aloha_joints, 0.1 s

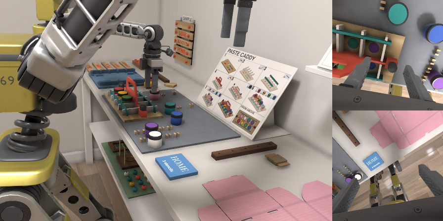R joints 147 33 -121 83 -46 102 -128, 420 -200 408, 0 0 -100, -19 -98 0, 110. L joints 102 77 -101 124 -87 89 58, 346 312 134, -1 0 -100, 19 -98 0, 61. Torso joints 381. Base. Camera 131 -798 487, 23 90 -37, 97 -23 6
[1.772, 1.341, -1.760, 2.159, -1.524, 1.558, 1.004, 0.56, 2.565, 0.584, -2.112, 1.446, -0.802, 1.773, -2.237, 1.00, 0.381, 0.000, 0.000, 0.000]

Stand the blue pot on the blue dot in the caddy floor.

[1.711, 1.173, -1.771, 2.064, -1.558, 1.484, 1.078, 0.59, 2.564, 0.585, -2.112, 1.445, -0.802, 1.773, -2.238, 1.00, 0.381, 0.000, 0.000, 0.000]
